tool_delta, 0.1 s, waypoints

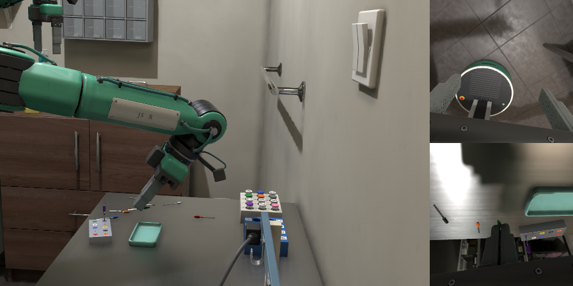R -134 354 935, -58 81 -6, 17 4 -98, 1. L -474 86 1427, 0 100 0, 68 0 -74, 110. Camera 392, 1 23 97, 100 -4 0

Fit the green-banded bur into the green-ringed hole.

R473513494508523487499 L499500500500500500500
